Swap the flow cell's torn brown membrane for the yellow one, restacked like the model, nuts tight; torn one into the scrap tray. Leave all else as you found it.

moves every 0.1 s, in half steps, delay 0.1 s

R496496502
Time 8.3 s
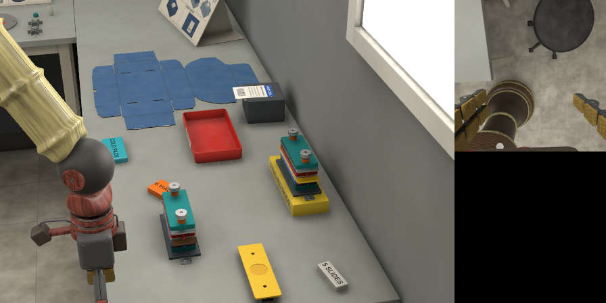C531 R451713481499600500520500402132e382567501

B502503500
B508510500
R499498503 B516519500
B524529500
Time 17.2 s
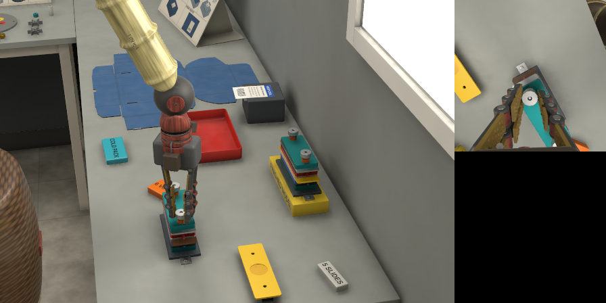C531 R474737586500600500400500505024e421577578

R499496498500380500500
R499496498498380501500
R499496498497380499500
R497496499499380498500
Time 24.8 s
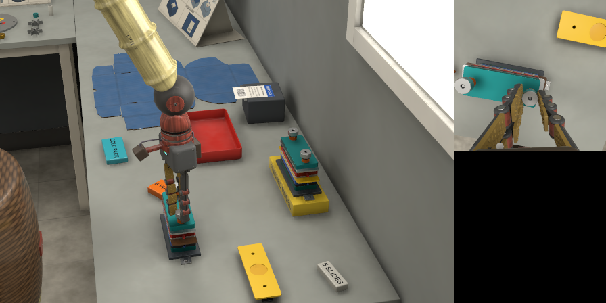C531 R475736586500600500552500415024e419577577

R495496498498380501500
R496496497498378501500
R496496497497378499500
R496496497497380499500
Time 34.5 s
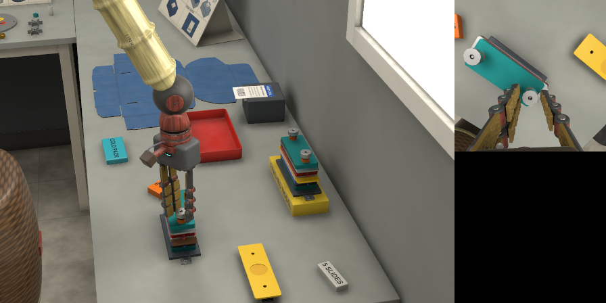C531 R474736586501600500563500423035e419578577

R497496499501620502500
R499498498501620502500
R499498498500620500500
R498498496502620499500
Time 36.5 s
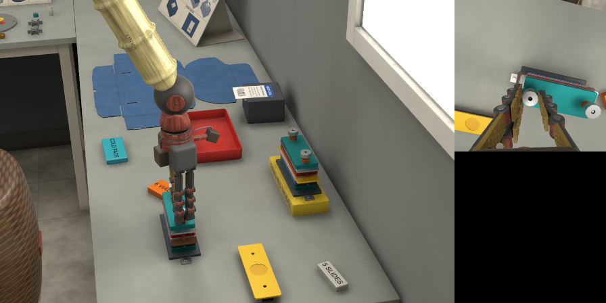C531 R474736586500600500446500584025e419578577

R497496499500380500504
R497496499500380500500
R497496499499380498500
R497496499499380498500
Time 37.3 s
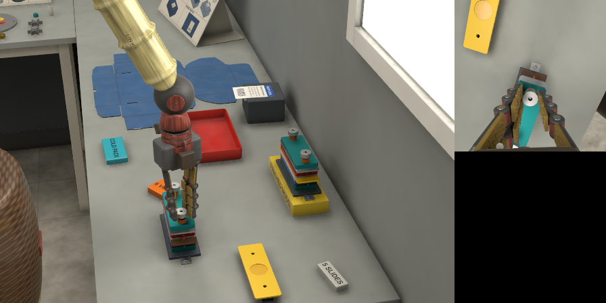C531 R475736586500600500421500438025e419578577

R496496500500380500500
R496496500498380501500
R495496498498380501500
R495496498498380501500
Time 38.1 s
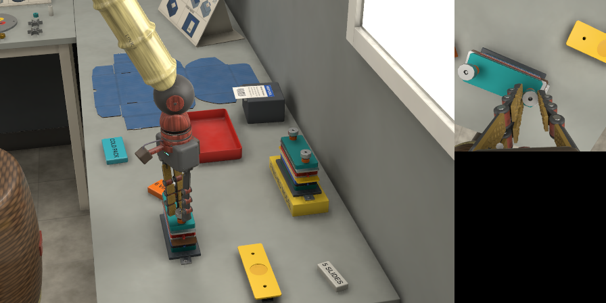C531 R475736586500600501569500428025e418578577

R496496497497380499500
R496496497497380499500
R496496497497380499500
R496496497497380499500
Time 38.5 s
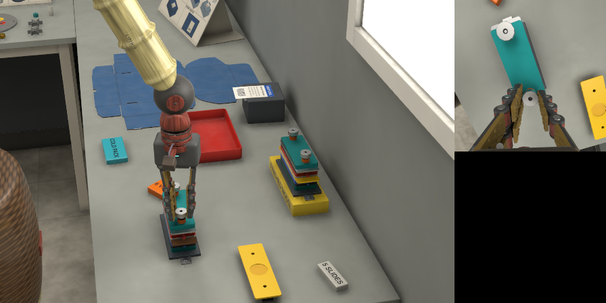C531 R475736586500600500600500502025e419578577

R496496497498380501500
R498496496500380500500
R498496496500380500510
R498496496497380499500
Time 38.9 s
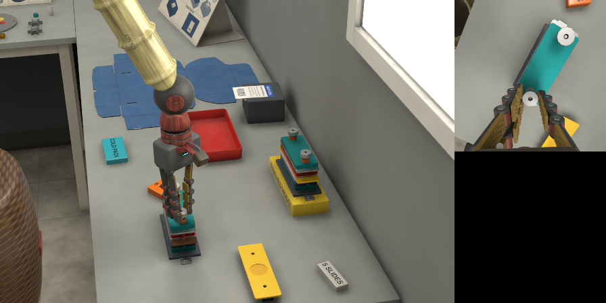C531 R474736586500600501557500582025e419578577

R498496496497386499500
R498496496500426500500
R499496498500470500500
hold
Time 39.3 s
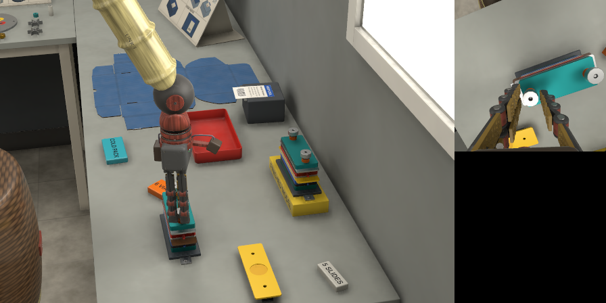C531 R474736586500600500507500600035e419578577

hold
R497496499500500500500
hold
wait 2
R499498498500546500500
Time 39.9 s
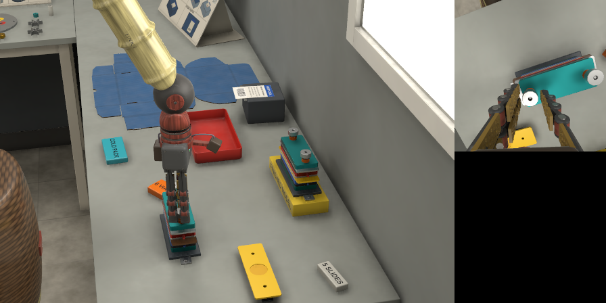C531 R474736586500600500507500600035e418578577

R499498498502594499500
R499498498502618499500
R496496497502620499500
R497496499500620500500
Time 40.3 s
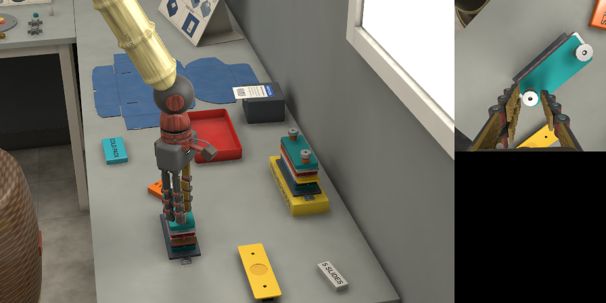C531 R474736586500600500555500584035e418578577

R499496498500620500500
R499498498500620500500
R499498498502620499500
R497498499502620499500
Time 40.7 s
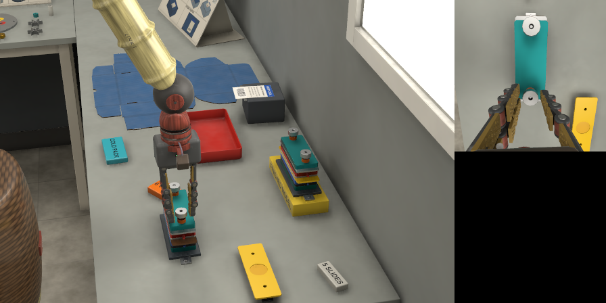C531 R474736586500600500599500516035e418578577

R499496498502620499500
R498496496503620501500
R499496498503620501500
R499498498500620500500
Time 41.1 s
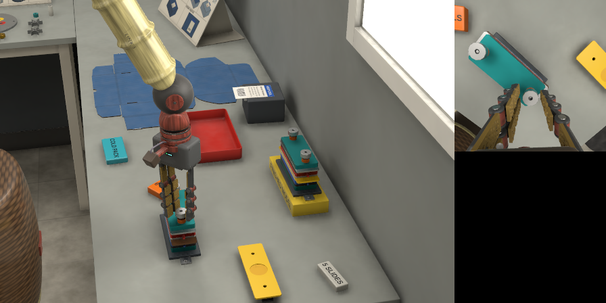C531 R474736586500600500571500430035e418578577

R497498499500618500500
R497498499500620500500
R496496497502620499500
R499496498502620499500
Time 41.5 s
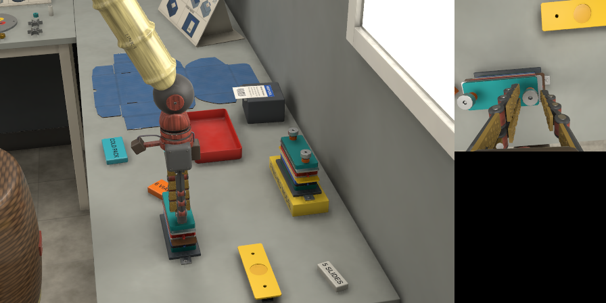C531 R474736586500600500506500400035e418578577

R499496498502620499500
R499498498502620499500
R497498499502620499500
R497496499503620501500
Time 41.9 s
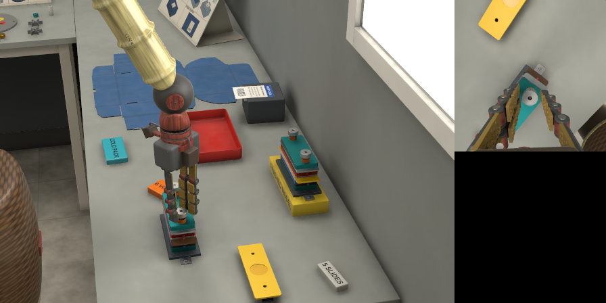C531 R474736586500600500430500428035e418578577

R499496498501620502500
R499496498500620500500
R499498498500618500500
R497496499502618499500
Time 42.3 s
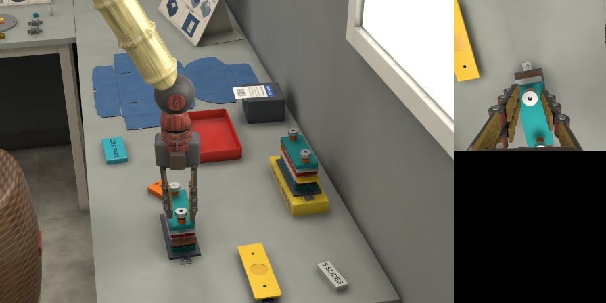C531 R474736586500600500401500514035e418578577

R496496497502620499484
R496496497502620499500
R499498498500612500500
R499498498500574500500
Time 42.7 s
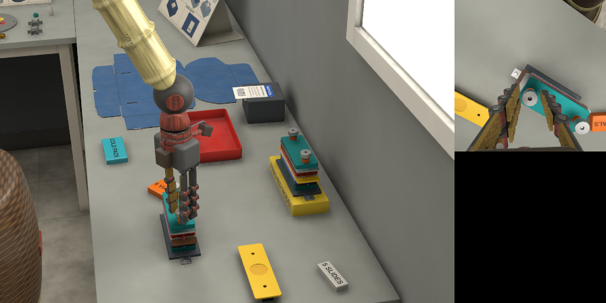C531 R474736586500600500435500576035e418578577

R500498500500524500500
R497496499500460500500
R499496498500410500500
R497496499500384500500
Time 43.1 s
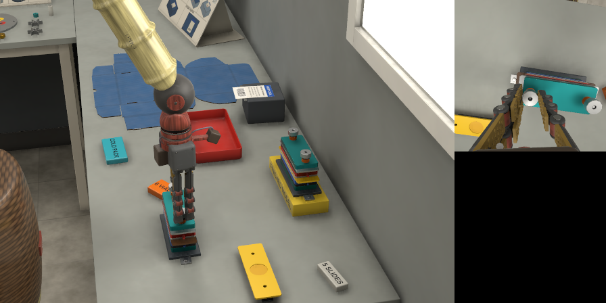C531 R474736586500600500454500589025e418578577

R497496499500380500500
R497496499500380500500
R497496499500380500500
R497494499500380500500
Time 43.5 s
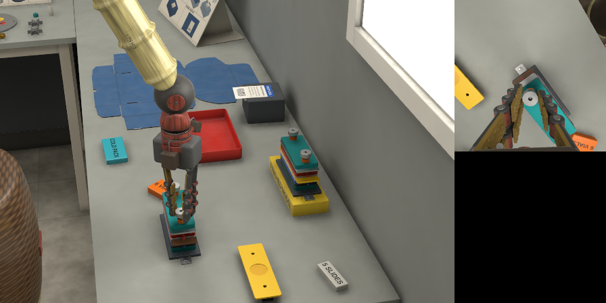C531 R475736586500600500404500527025e418578577

R497494499500380500500
R497494499499380498500
R497494499499380498500
R497494499500380500500
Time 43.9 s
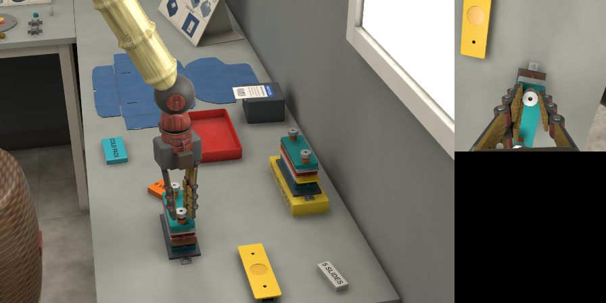C531 R475736586500600500415500447025e418578577

R497494499498380501500
R496494500498380501500
R495494498498380501500
R495494498498380501500
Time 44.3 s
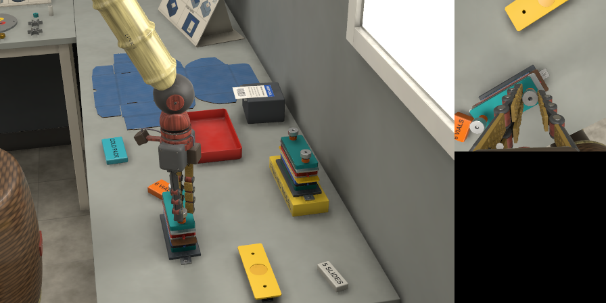C531 R475736586500600500493500400025e418578577

R496492497498380501500
R496492497497380499500
R496492497497380499500
R496492497497380499500
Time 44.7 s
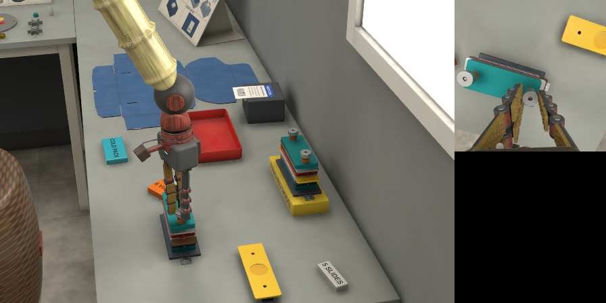C531 R475736586500600501569501427025e418578577

R496492497497380499500
R496494497498380501500
R496498497498380501500
R498498496500380500500
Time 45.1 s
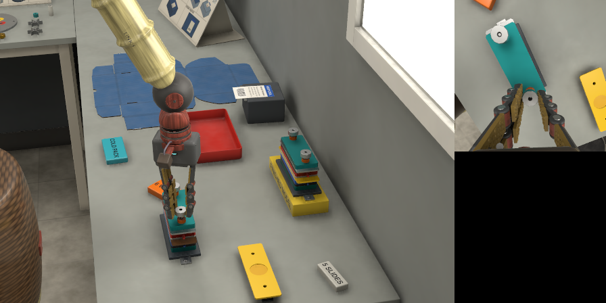C531 R474735586500600500600500492025e418577577

R496498497500380500500
R499496498498380501500
R497496499498380501500
R497496499500380500500
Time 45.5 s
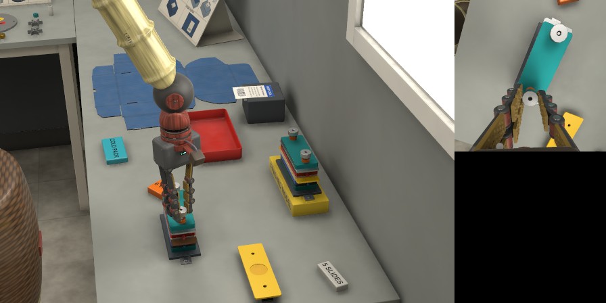C531 R474735586500600500573500569025e418577577

R498496496500388500500
R498496496500428500500
R499496498500470500500
hold
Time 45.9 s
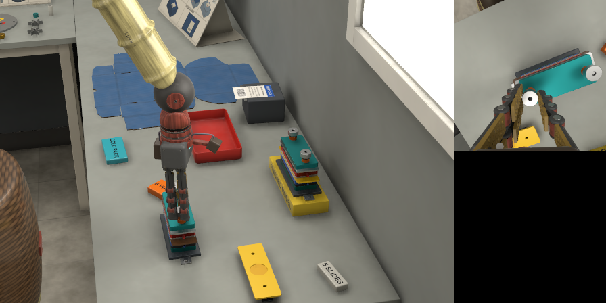C531 R474735586499600500509500600025e418577577

hold
R499484498
R500470500500506500500
R507460506502528499500
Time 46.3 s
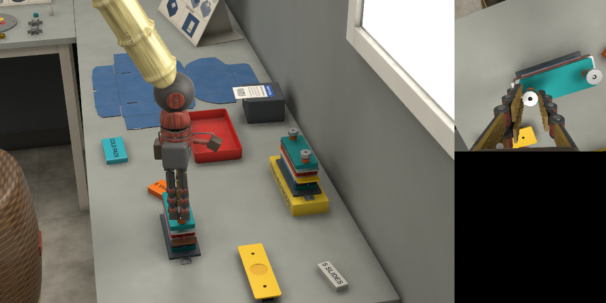C531 R474734586499600500507500600025e417577577

R517458512502554499500
R532466521500582500500
R544480528500600500500
R548494533500610500500
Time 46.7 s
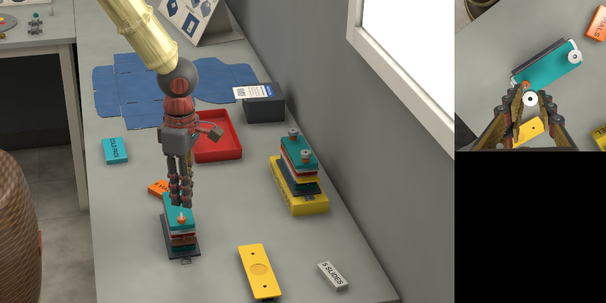C531 R478727588500600500540500592025e415574578

R549498534502612499500
R546510532502614499500
R539524528502614499500
R532538521502612499500
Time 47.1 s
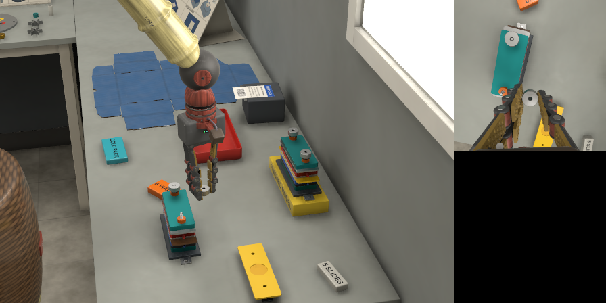C531 R488727595499600500593501538025e421578581

R525546515501612497500
R515552508501612497500
R510556507502612499500
R504556503502612499500
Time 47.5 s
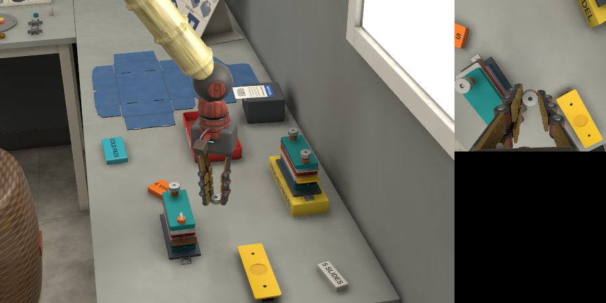C531 R494737599500600500592500462025e429586584

R502558499502610499500
R499558498502598499500
R499556498502578499500
R499548498499546498500
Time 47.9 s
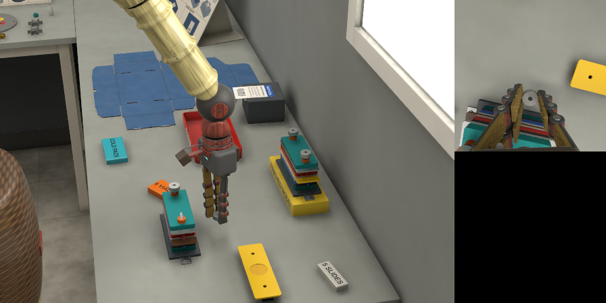C531 R494750600500600500542500409025e435594586

R497538499500518500500
R497524499
R496514497502500499519
R498504496
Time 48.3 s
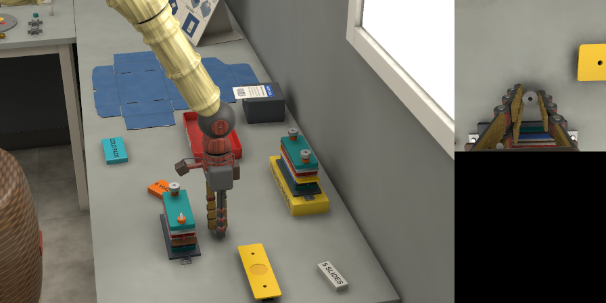C531 R495758600500600500522500402025e439600587

hold
hold
hold
hold
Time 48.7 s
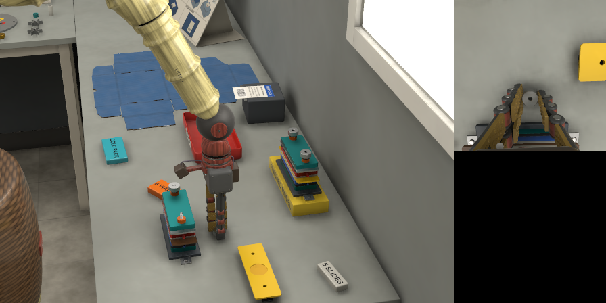C531 R494759600500600500522500402026e439601587

Re522498510
Re524498509
hold
Re516504506
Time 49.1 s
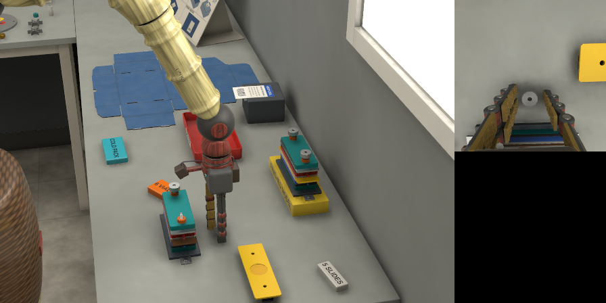C531 R494759600500600500522500402044e440600587

Re516504506
Re514504507
hold
hold
hold
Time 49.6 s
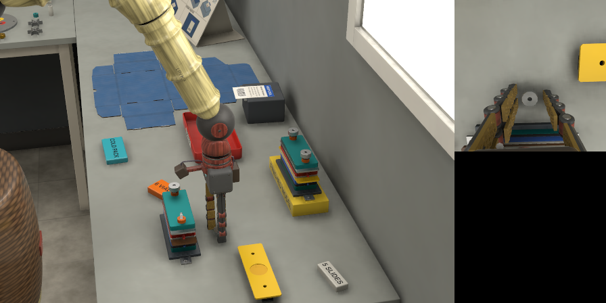C531 R495759600500600500522500402044e440600587

R497484499
R497468499500504500500
R499446498500524500500
R496430497500548500500
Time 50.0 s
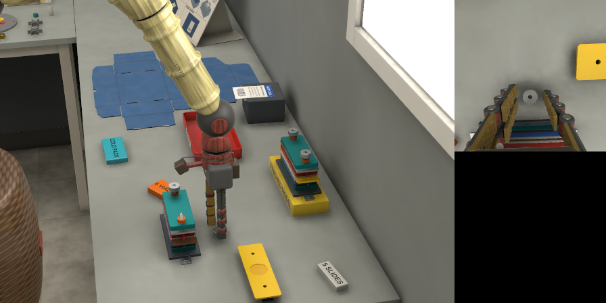C531 R495756600500600500520500402044e439598587

R496420500500578500500
R492420502500600500500
R486424504501612502500
R479426507503614501500
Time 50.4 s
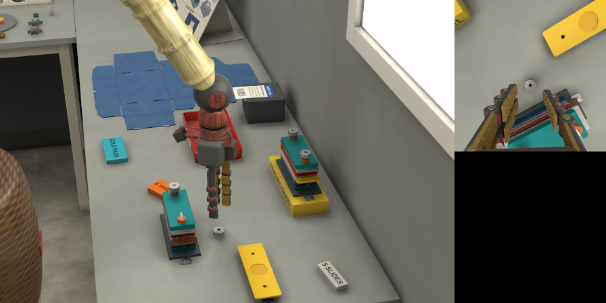C531 R494741600501600500464500407044e432588586

R468432513503614501500
R456438518501616502500
R443456524501616502500
R437476530500614500500
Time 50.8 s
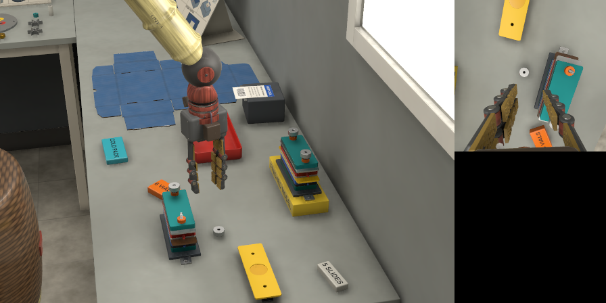C531 R487728604500600500408500461044e423578585

R431494532501614502500
R433502531503614501500
R439516526503614501500
R450526521503610501500
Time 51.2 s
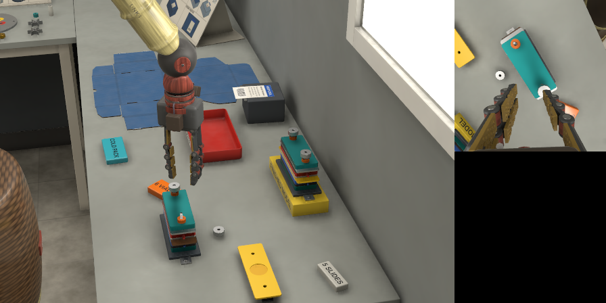C531 R474727610500600500408500538044e414574588

R468538513501590502500
R489538505500562500500
R497530499500532500500
R498518496
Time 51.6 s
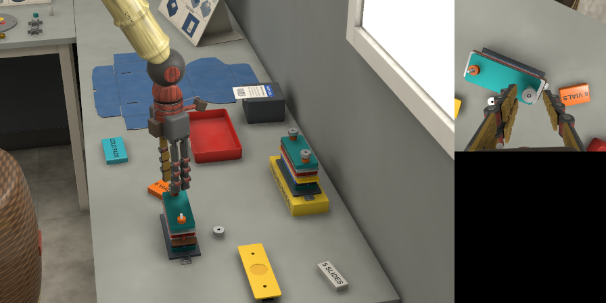C531 R469735613500600499442501582044e415576592

R498506496
hold
R499498498
hold
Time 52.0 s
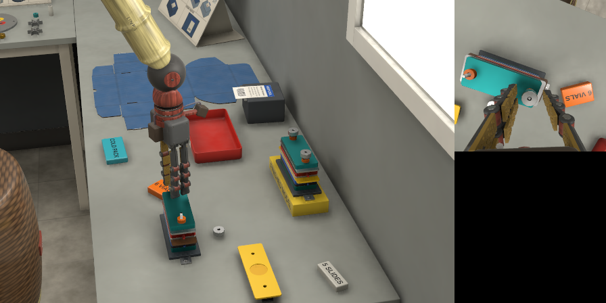C531 R468737613500600499444500583044e417578592

hold
hold
hold
R498496496502498499470
R500496496
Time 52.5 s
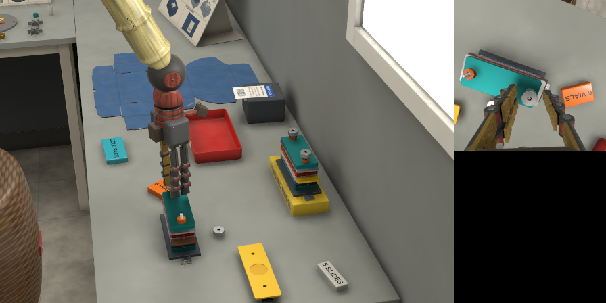C531 R469737613500600500444500583044e417578592

R500496496500496500500
R499498498500490500500
R499498498500452500500
R497498499500410500500
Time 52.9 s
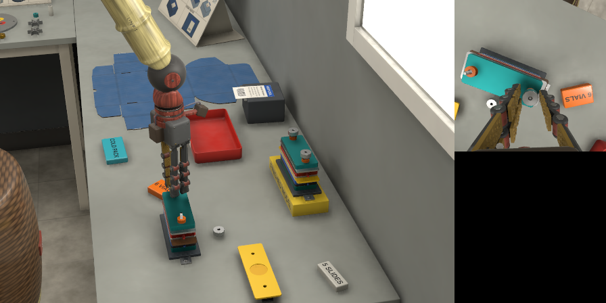C531 R469737613500600500438500579027e417578592

R498496496500386500500
R499496498500380500500
R499496498499380498500
R499496498499380498500
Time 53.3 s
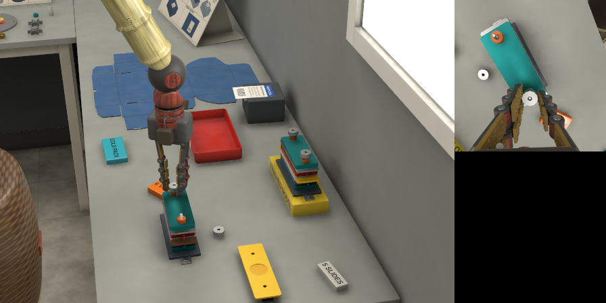C531 R469737613500600500401500513024e417578592

R499496498499380498500
R499496498499380498500
R499496498499380498500
R499496498499380498500
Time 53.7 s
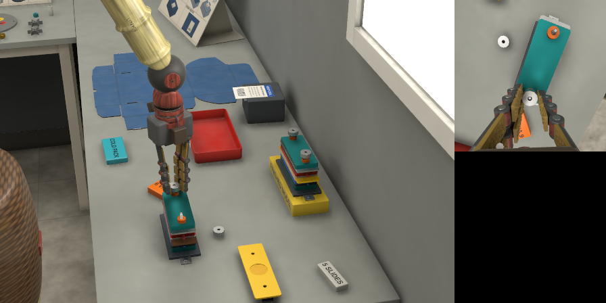C531 R469737613500600500423500436024e417578592

R499496498500380500500
R499496498500380500500
R499496498499382498500
R499496498499382498500
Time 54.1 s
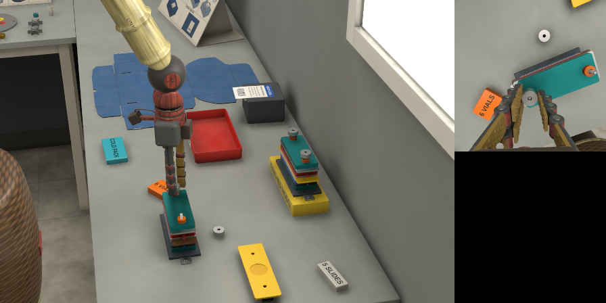C531 R469737612500600500496500400024e417578592

R497496499497380499500
R497496499497380499500
R497496499497380499500
R497496499500380500500
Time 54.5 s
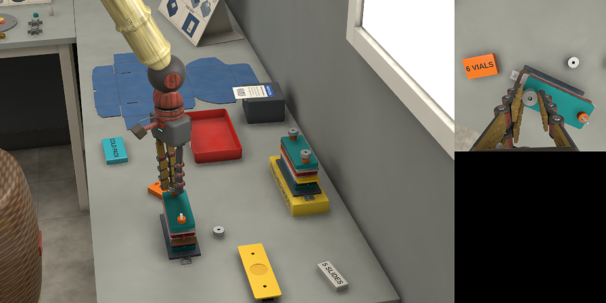C531 R469737612500600500571500430024e417578592

R497496499499380498500
R497496499499380498500
R497496499499382498500
R497496499499382498500
